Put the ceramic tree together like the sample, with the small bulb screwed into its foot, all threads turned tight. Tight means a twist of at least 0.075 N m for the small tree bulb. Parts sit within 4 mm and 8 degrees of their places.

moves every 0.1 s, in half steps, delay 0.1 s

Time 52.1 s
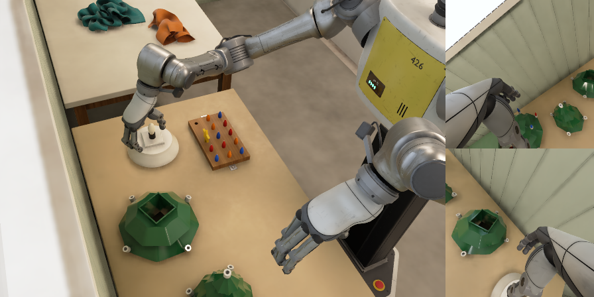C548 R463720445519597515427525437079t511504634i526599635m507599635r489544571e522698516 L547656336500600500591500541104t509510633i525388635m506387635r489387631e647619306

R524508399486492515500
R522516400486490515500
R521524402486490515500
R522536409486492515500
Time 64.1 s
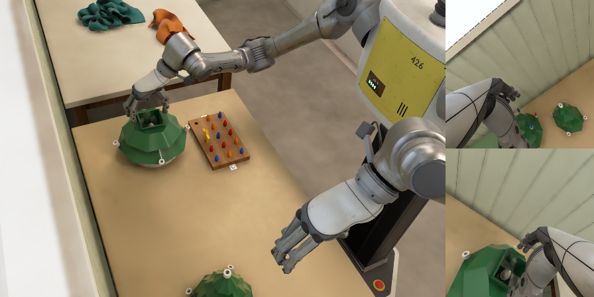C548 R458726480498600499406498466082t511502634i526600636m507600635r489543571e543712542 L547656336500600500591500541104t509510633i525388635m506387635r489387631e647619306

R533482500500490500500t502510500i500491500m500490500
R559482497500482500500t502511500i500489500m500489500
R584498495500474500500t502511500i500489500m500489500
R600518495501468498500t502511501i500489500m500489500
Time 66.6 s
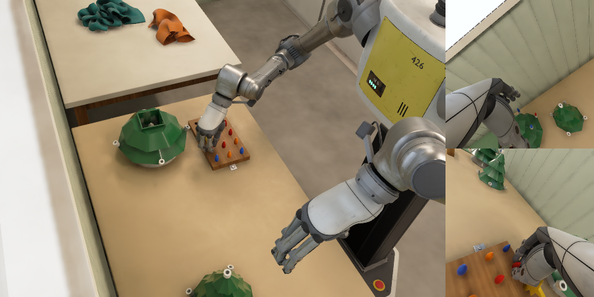C548 R506757477500600500441500419008t516537634i526560636m507561636r489543571e578721562 L547656336500600500591500541104t509510633i525388635m506387635r489387631e647619306

Rt500502499i499498499m500498499
Rt501507497i499497498m500497498r500500498
Rt501509497r500500497
R502498501t501510497i499495498m499496498r500500497
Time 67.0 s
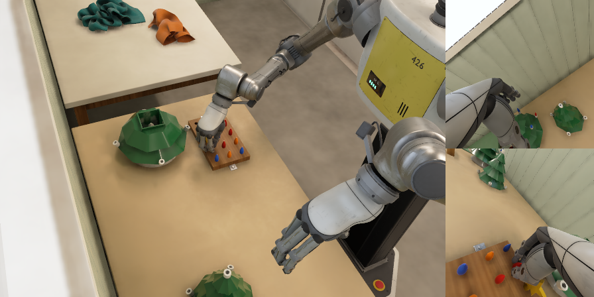C548 R506757477500600500441500419006t516538634i526559635m507560636r489543570e578721562 L547656336500600500591500541104t509510633i525388635m506387635r489387631e647619306

R502490501t501509498m499495498r500500497
R500478500498498499500t501509498r500500497
R494454498499496502500t501509498r500500497
R489432495500492506500
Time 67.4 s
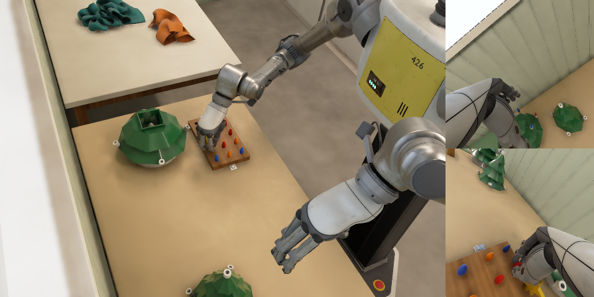C548 R506754476500600500442499419005t516538634i526559635m506559635r489543566e575719563 L547656336500600500591500541104t509510633i525388635m506387635r489387631e647619306

R476412488499482510500t501509497m500496498r500501497
R467402483500474515500
R459396483499472518500
R454398486499470518500t500508497r500501498
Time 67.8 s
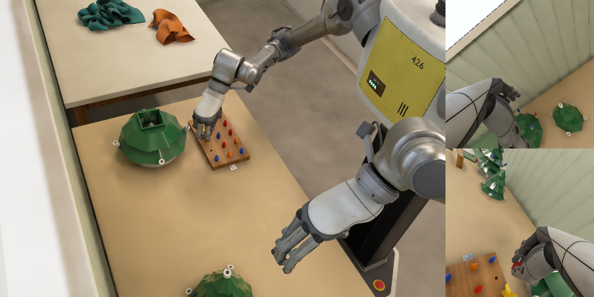C548 R500736473491600500454495411005t517538634i526559635m507559635r489544563e561710565 L547656336500600500591500541104t509510633i525388635m506387635r489387631e647619306

R452402494499470518500t500509497e428442506
R451414506499470518500t500509497r500501498
R459450531499470518500t500509498i499495499r500501499
R474492553499470518500t500509498r500501499
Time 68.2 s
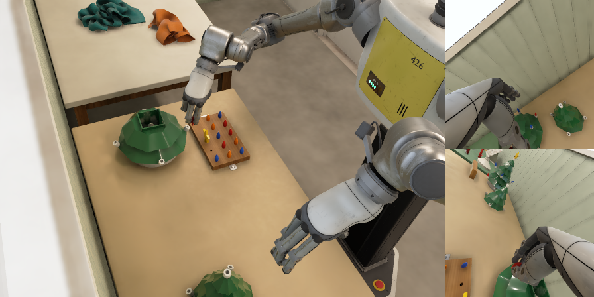C548 R489717473478597496475490404005t517538634i526559635m507559635r489545561e550698569 L547656336500600500591500541104t509510633i525388635m506387635r489387631e647619306

R495542567499470518500t500509497
R511574569499470520500t500509497
R521588563499472518500t500509497e572504541
R521584553500474516500t500509497
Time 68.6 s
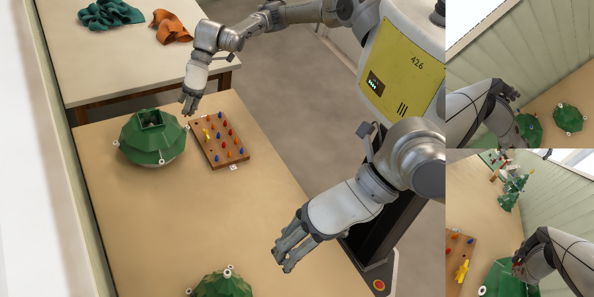C548 R488727486466593490498488401005t516538634i526558636m507559635r489546560e563695580 L547656336500600500591500541104t509510633i525388635m506387635r489387631e647619306

R515564537501482513500t500509497
R509540521502488509500t500509497
R506518510t500509497
Rt500509497
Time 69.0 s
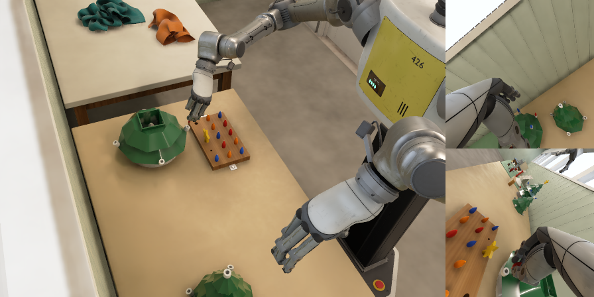C548 R490739492460590485511489401004t517538634i526558636m507559635r489546560e569695584 L547656336500600500591500541104t509510633i525388635m506387635r489387631e647619306

R502498501500500500500t500509497
Rt500509497
Rt500509497
R500504500t500509498
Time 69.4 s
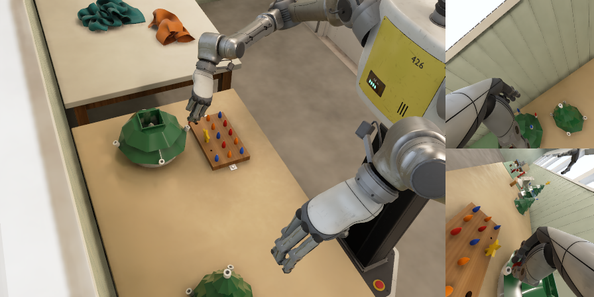C548 R490739493460590485511489401004t517538634i526558636m507559635r489546560e569695584 L547656336500600500591500541104t509510633i525388635m506387635r489387631e647619306

R499510498t500509498
R497514497t500509498
R495518497t500509497
R495518497t500509497
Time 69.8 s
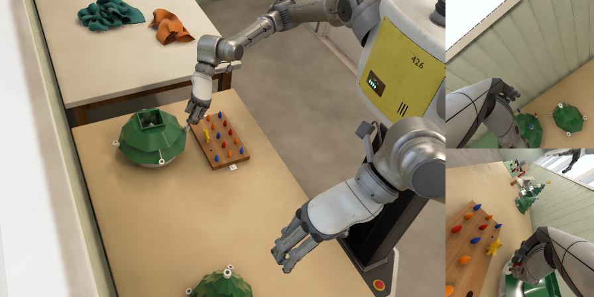C548 R489742492460591485511489401004t516538634i526558636m507559635r489546560e568696582 L547656336500600500591500541104t509510633i525388635m506387635r489387631e647619306

R495516497t500509497
R496512499t500509497i498495498
R498508499t500509497
Rt500509497
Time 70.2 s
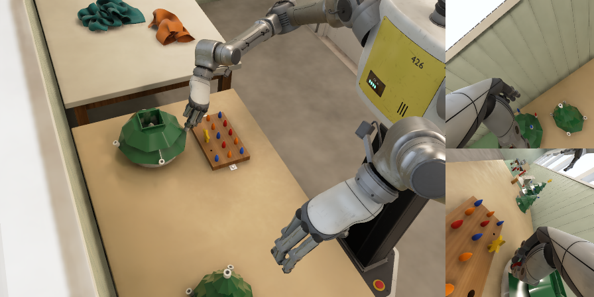C548 R488745491460590485511489401005t517538634i526558636m507559635r489546560e568698581 L547656336500600500591500541104t509510633i525388635m506387635r489387631e647619306

R502500501t500509497
Rt500509497
Rt500509498m500497499
Rt500507498i499496499
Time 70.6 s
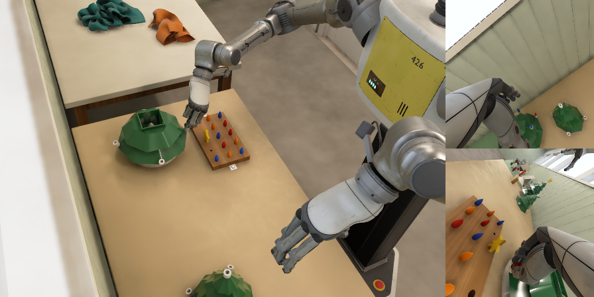C548 R488745491460590485511489401005t516538634i526558636m507559635r489546560e568698581 L547656336500600500591500541104t509510633i525388635m506387635r489387631e647619306

R502498501500502500500t500502500i500499500m500499500
Rt500500499i500501500m500500499
R502500501498502499500t500499500m500501500
Ri500501500
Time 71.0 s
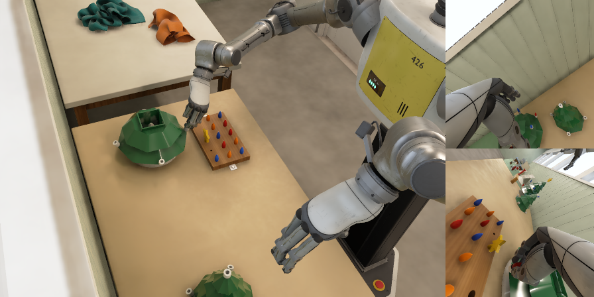C548 R488745491460591485510488401007t516537634i526560636m507560635r489546560e568698581 L547656336500600500591500541104t509510633i525388635m506387635r489387631e647619306

Rt500499500i500501500m500502500
R502496501t500497500i500503500m500504500
R504490501t499493500i500510500m500510500r500499503
R510482503t498491500i500513499m500512500r500498506
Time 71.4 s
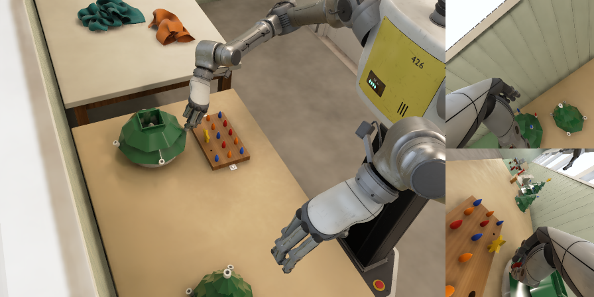C548 R488745491460591485510488401014t516534634i526563636m507564635r489546561e568698581 L547656336500600500591500541104t509510633i525388635m506387635r489387631e647619306

R524468502501502496500i500510499m500509500r500498508
R537458499503504490500t500497500m500504500r500498507
R552468489505508483500t500501500i500501500r500499505
R566486478509510473500e498508493
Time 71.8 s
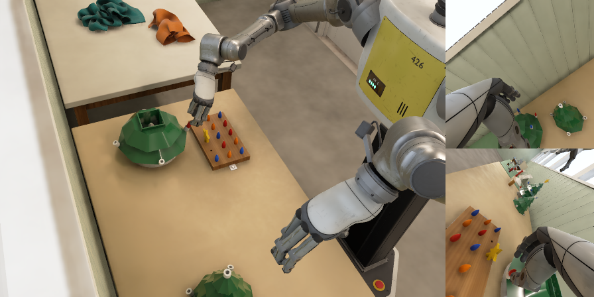C548 R495738491466593488506489401030t515527634i526573635m507573635r489543570e570695584 L547656336500600500591500541104t509510633i525388635m506387635r489387631e647619306

R573506467509512467500
R570522462509514467500r500500501
R563536465509514467500
R554540469508512469500
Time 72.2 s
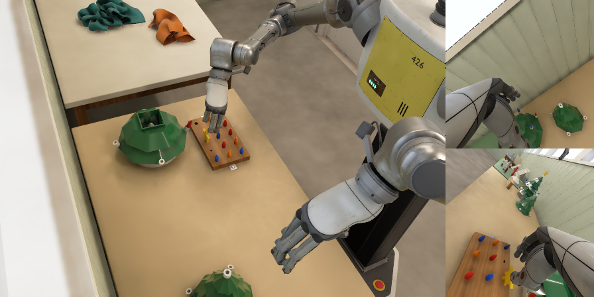C548 R510743484488599497495496400028t515529634i526573635m507573635r489543571e569701579 L547656336500600500591500541104t509510633i525388635m506387635r489387631e647619306

R539536479506510477500
R524526488504506486500
R511512497502502494500
hold
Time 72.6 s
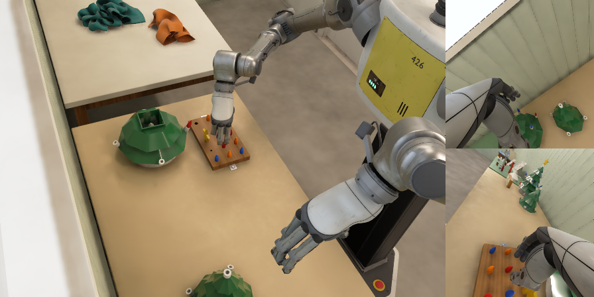C548 R516749481499600500490500401028t515529634i526573635m507573635r489543571e569704576 L547656336500600500591500541104t509510633i525388635m506387635r489387631e647619306

hold
hold
R500510500498500499500t501503500i500497500m500496500
R500522500t501505500i500496500m500495500
R502532501i500496500m500495500
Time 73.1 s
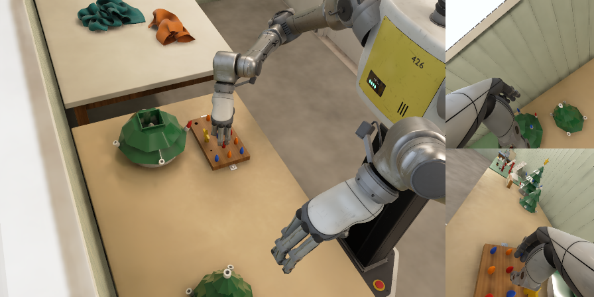C548 R516750481500600500490500401025t515530634i526571635m507571635r489543571e569705575 L547656336500600500591500541104t509510633i525388635m506387635r489387631e647619306

R501534502t501504500i500496500m500495500
R501528502t501504500i500496500m500495500
R502518501i500496500m500495500
Rt501504500i500495500m500495500
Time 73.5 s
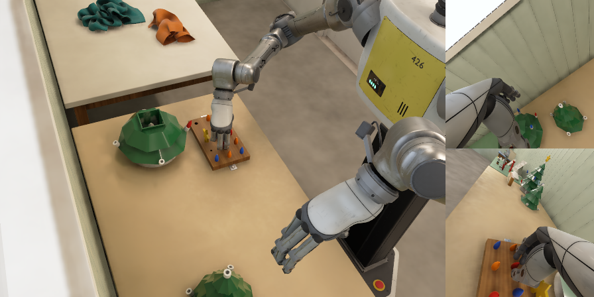C548 R516757481500600499490499401014t516536634i526566635m507565636r489543571e571707574 L547656336500600500591500541104t509510633i525388635m506387635r489387631e647619306

Rt501504500i500495500m500495500
Ri500495500m500494500
Rt500499500i500495500m500494500
Rt500503499i499499499m500498499
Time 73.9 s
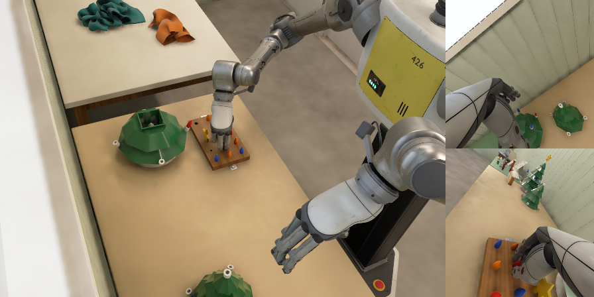C548 R516757481500600499490499401007t516538635i526562636m507559636r489543571e571707574 L547656336500600500591500541104t509510633i525388635m506387635r489387631e647619306

Rt501509498i499498499m500498498r500501498
R501492502t501509498i499500499m500500498r500500497
R500480500t501508498i500498500m500498499r500500497
R495458495502498501500t500506498i499496499m500497498r500500497e474492495
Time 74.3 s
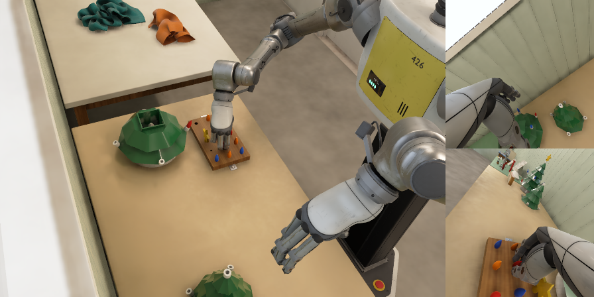C548 R516756481500600499490499401006t517539634i526562635m507560635r489544569e570706575 L547656336500600500591500541104t509510633i525388635m506387635r489387631e647619306

R485438486506494500500t500506498m499496498r500500497e451484489
R464430470512488501500t500506498r500500497e413478467
R444434452518482503500t500507498r500500497
R431444439522478502500t500507498r500501497
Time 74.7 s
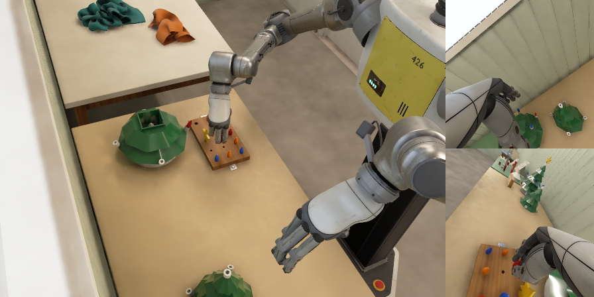C548 R511744477499600506496506400005t517539634i525562636m506559635r489543566e555702569 L547656336500600500591500541104t509510633i525388635m506387635r489387631e647619306

R424454433522476502500t500508498i499495498
R421466430522476504500t500508498r500501498
R419474431522476504500t500508497r500501498
R416482433522478504500t500508497
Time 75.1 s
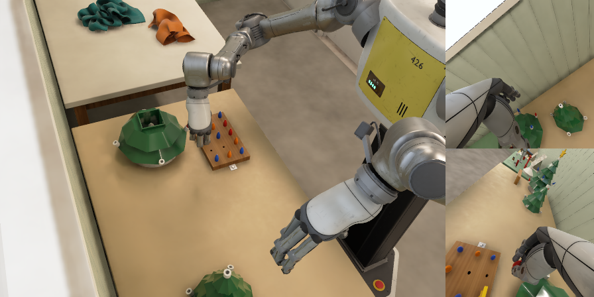C548 R494736463495597522512522403005t517539634i525562635m506559635r489545563e531695548 L547657336500600500591500541104t509510633i525388635m506387635r489387631e647619306

R416492435520478503500t500508498r500501498
R418506441519478505500t500508498r500501499
R425518454517480505500t500508498
R447520474513486505500t500508497
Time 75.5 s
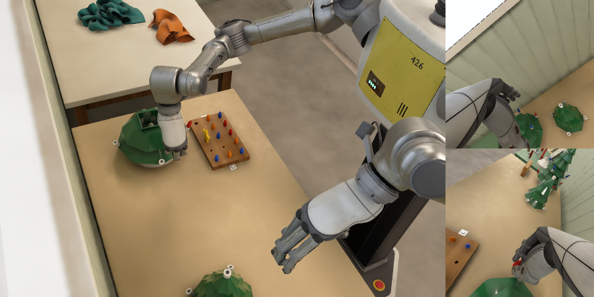C548 R476736451489593535527537411005t517539634i525562635m506559635r489546561e517688525 L547656336500600500591500541104t509510633i525388635m506387635r489387631e647619306

R470516490507490504500t500508497
R487510501t500508497
Rt499507498m500498499
Rt499505499i500496499m501498500r500500501
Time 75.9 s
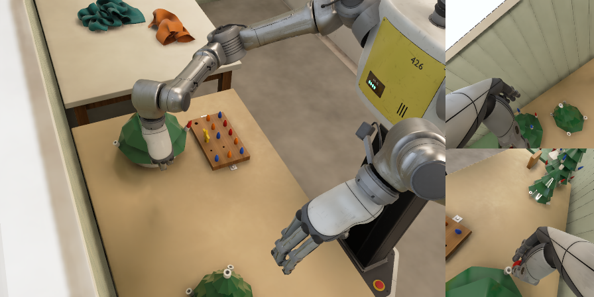C548 R470739448486591539532542415005t517539634i525562635m506559635r489546561e516687520 L547656336500600500591500541104t509510633i525388635m506387635r489387631e647619306

Rt499505499
R502500501t499506499r500499502
R501504504498500499500t499506498
R500510506497502497500t499506498i499497499
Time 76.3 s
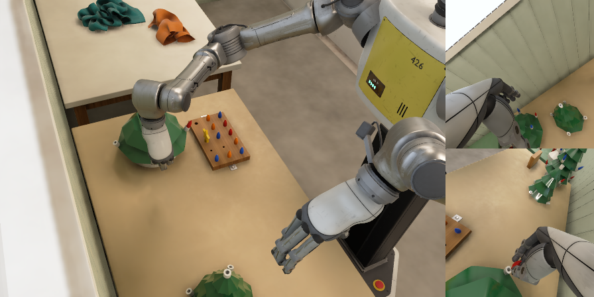C548 R470739448486591539532541415005t517539634i526561636m507559636r489546562e516687520 L547656336500600500591500541104t509510633i525388635m506387635r489387631e647619306

R497516512495502495500t499506498
R497520512t499507498
R497520512t499507498
R499518510498500499500t499507498m499497498
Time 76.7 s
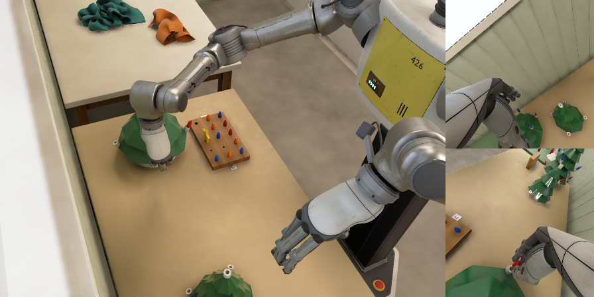C548 R469743450488592537532539414005t517539634i526561636m507559636r489545563e517689521 L547656336500600500591500541104t509510633i525388635m506387635r489387631e647619306

R499514510t499507498
R500510508t499507498i499496499r500501499
Rt499507498
Rt499507497
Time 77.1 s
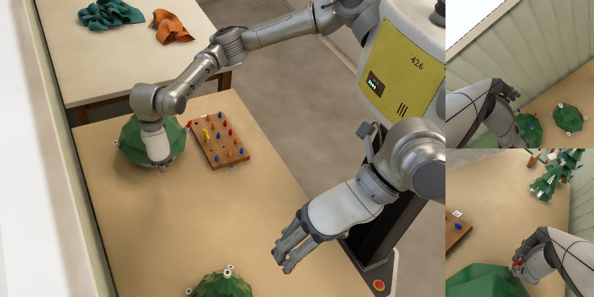C548 R469746451489593536532538413005t517539634i526561636m506559635r489546562e518689521 L547656336500600500591500541104t509510633i525388635m506387635r489387631e647619306

Rt499508497i499495498
Rt499508497r500500499
Rt499506499i499497499
R501500502500502500500t500502500i500499500m500499500
